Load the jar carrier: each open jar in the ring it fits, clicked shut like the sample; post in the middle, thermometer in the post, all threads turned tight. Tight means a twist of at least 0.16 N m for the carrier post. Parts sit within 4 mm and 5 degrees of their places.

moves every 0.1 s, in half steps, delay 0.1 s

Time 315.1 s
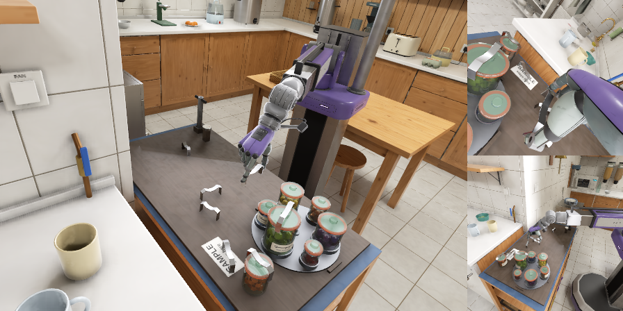C533 R534624422499600500437500422053t515496623i515596621m507532571r492528565l483531556e559574469

R598468458500488500500
R596468458498488499500
R598468458499488497500
R598472458499488497500
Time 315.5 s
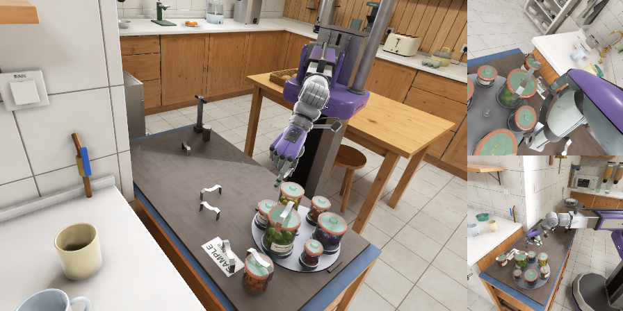C533 R555618412499600500444500417053t515496623i515596621m507532571r492528565l483531556e574568462

R599478457498488499500
R598498458500488500500
R596518458500488500500
R581544466499490497500
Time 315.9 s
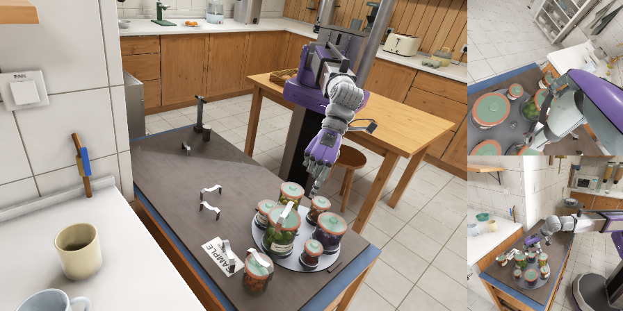C533 R575614403499600500452500413053t515496623i515596621m507532571r492528565l483531556e590565454

R559568476499494497500
R533574486498496499500
R515558496
R504536502
